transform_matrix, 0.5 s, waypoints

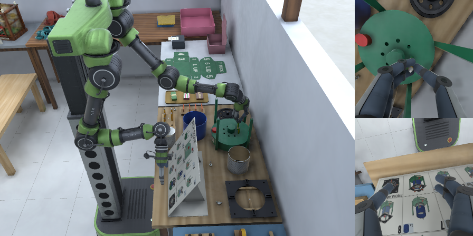R 270 -289 139, 0 0 -100, 9 100 0, 87, tips 0 -53 146, 12 52 147, -12 52 147. L 707 82 139, 0 3 -100, 94 35 1, 0, tips 0 7 145, 12 -5 146, -12 -5 146. Base. Camera 355 -1271 1327, 0 76 -65, 100 -3 -4
right matrix: -0.996 0.088 -0.001 0.270 0.088 0.996 -0.002 -0.289 0.001 -0.002 -1.000 0.139; gripper: 0.087; thumb: 0.000 -0.053 0.146; index: 0.012 0.052 0.147; middle: -0.012 0.052 0.147
left matrix: -0.346 0.938 0.004 0.707 0.938 0.346 0.027 0.082 0.024 0.013 -1.000 0.139; gripper: 0.000; thumb: 0.000 0.007 0.145; index: 0.012 -0.005 0.146; middle: -0.012 -0.005 0.146
base: 0.000 0.000 0.000

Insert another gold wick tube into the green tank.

right matrix: -0.996 0.088 0.000 0.270 0.088 0.996 -0.002 -0.289 0.000 -0.002 -1.000 0.139; gripper: 0.088
left matrix: -0.346 0.938 0.005 0.708 0.938 0.346 0.027 0.081 0.023 0.014 -1.000 0.123; thumb: 0.000 0.005 0.144; index: 0.012 -0.003 0.146; middle: -0.012 -0.004 0.146
